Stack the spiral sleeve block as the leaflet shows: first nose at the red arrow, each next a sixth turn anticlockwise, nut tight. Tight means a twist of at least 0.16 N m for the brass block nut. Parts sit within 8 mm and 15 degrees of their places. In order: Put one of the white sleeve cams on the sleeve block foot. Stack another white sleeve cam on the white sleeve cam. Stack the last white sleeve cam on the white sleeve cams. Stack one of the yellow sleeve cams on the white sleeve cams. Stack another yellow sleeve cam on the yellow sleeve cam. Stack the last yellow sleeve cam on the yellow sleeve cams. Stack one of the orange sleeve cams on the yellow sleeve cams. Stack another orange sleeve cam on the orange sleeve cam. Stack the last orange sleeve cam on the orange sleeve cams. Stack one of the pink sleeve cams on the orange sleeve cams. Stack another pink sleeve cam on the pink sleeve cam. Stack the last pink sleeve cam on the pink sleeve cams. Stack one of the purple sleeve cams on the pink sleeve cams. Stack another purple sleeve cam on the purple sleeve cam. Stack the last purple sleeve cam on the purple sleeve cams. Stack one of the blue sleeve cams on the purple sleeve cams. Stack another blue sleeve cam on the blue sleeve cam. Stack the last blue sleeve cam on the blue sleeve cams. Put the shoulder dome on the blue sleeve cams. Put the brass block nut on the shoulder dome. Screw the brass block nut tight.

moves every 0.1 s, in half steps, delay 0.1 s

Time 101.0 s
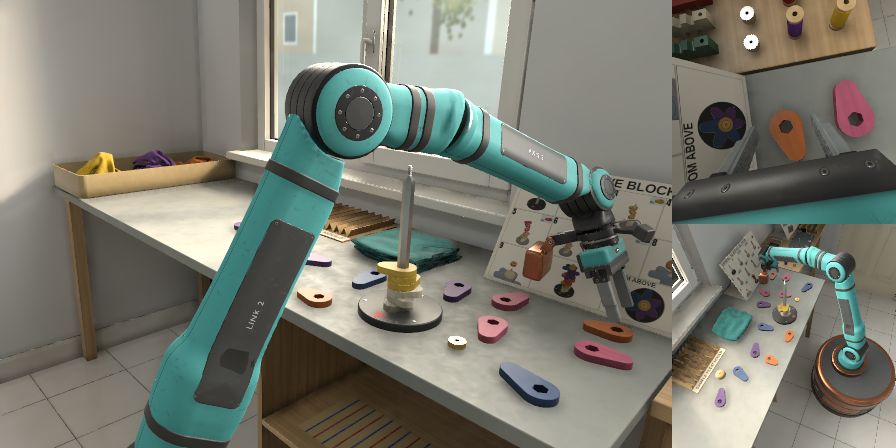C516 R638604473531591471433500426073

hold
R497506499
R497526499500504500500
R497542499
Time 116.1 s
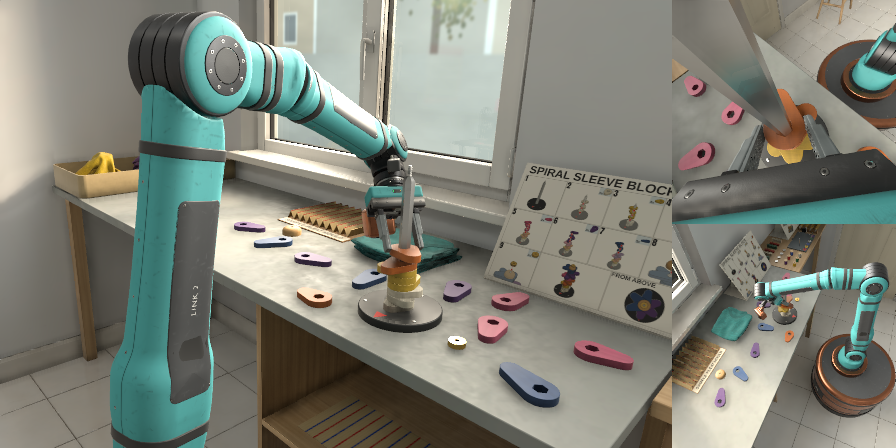C516 R537584491515575435403500477055

hold
hold
hold
R499502498503500501518
hold
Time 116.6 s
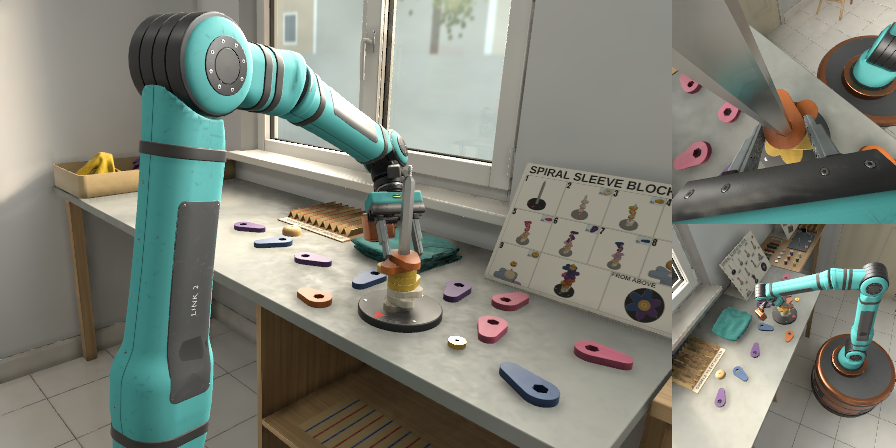C516 R537586491515575436403500477055

R499500498
hold
R497488508
R492476523500498500500
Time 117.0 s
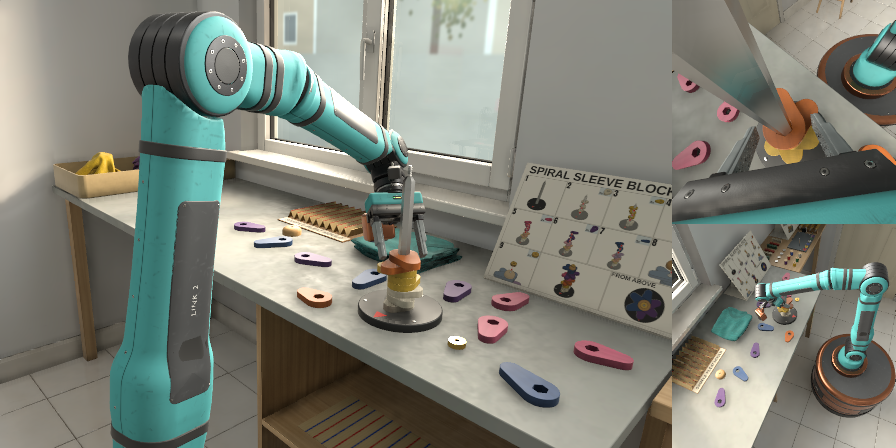C516 R537586491515576437403500477073

R473474542504486500500
R444484557511470504500
R411506551516454506500
R384530535521446508500
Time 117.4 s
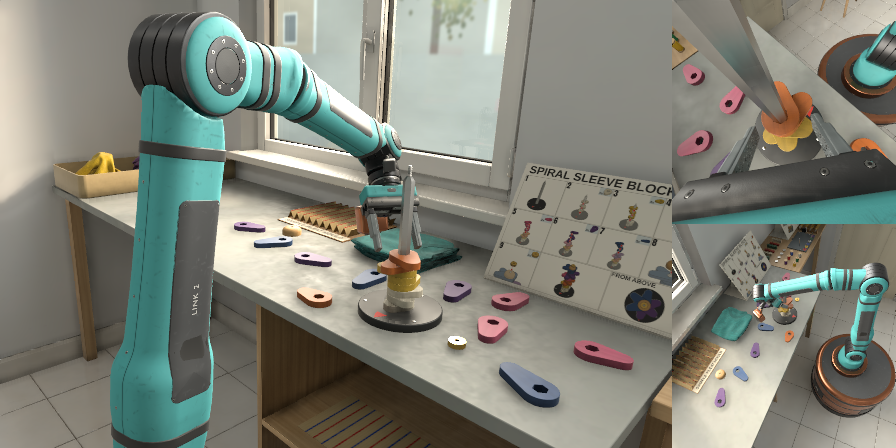C516 R533583497518577439404500471073

R368548513523444512500
R361558501523444514500
R365564495522448516500
R378568494520454515500
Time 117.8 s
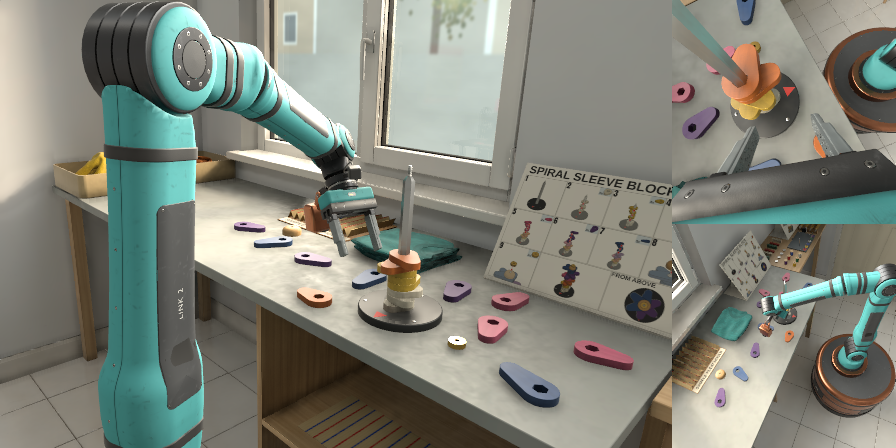C516 R511591501531585458420500440073

R405568493514464513500
R441564495508478509500
R471550497
R488530498
